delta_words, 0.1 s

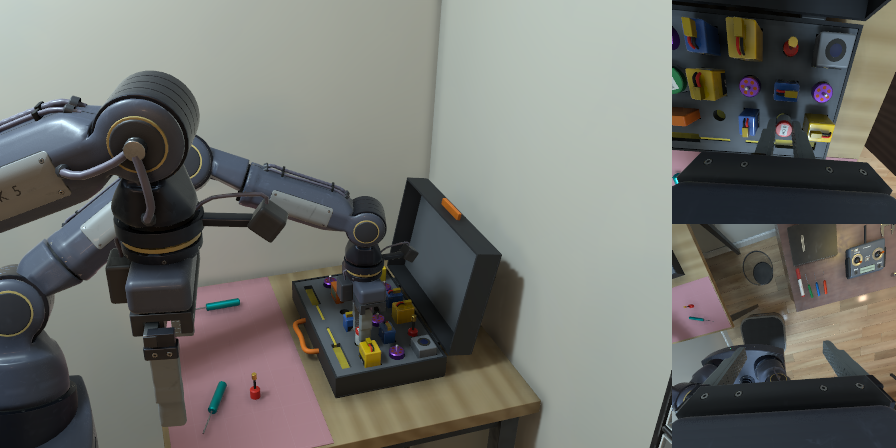R -138 414 505, 0 100 0, 12 0 -99, 110. L 50 794 1068, -1 100 0, 28 0 -96, 22. Base. Camera 1669, 0 47 88, 100 0 0

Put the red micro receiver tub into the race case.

R tipaway 0 L down 8 close 10
